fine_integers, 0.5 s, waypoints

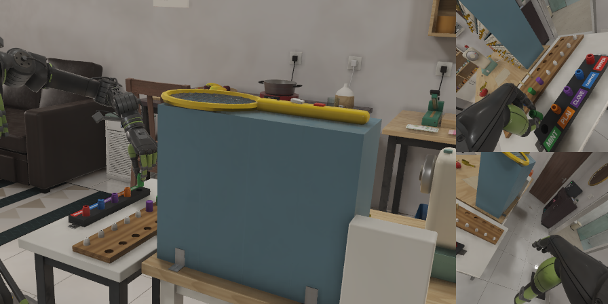R 482 -123 288, 0 0 -100, 100 0 0, 96, tips 15 -12 123, 21 106 124, 4 106 125, -13 107 122, -28 104 102. L 486 317 72, 4 -2 -100, -97 24 -4, 6, tips 15 -32 124, 16 -60 126, 6 -45 65, -10 -42 57, -22 -41 52. Base. Camera 1472 -647 538, -55 79 -27, 81 58 4
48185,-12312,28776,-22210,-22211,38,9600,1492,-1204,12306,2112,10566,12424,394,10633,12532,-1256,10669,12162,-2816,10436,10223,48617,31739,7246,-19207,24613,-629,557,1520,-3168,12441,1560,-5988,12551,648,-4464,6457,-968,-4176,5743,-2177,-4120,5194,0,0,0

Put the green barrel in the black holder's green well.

48236,-12326,28752,-22206,-22205,27,9600,1492,-1200,12307,2112,10562,12425,393,10631,12533,-1256,10666,12164,-2816,10434,10224,46791,33229,5495,-19233,24657,-585,0,1655,-3874,12263,1674,-5312,12329,640,-4473,6487,-974,-4192,5722,-2150,-4122,5187,21,0,-1
